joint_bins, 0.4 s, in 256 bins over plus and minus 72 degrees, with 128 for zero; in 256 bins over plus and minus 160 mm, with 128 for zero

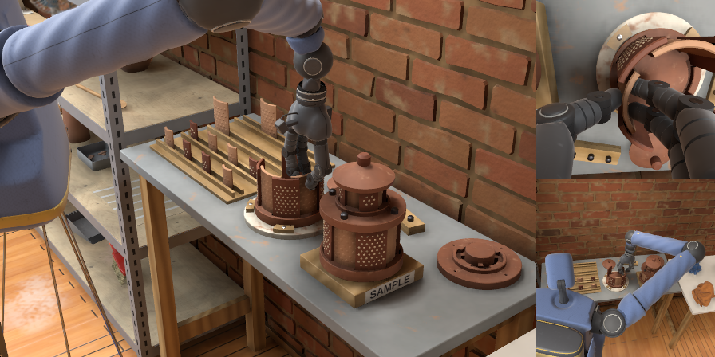R joints 123 40 -124 118 -65 19 53, 672 -210 117, -3 7 -100, -36 93 8, 4, tips 0 -14 176, 15 11 178, -15 13 178. Torso joints 605. Base. Camera 331 -1576 826, 17 88 -45, 98 -20 -3

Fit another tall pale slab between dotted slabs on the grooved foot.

128 128 128 128 128 128 128 5 128 118 132 128 137 131 128 135 131 128 128 128 128
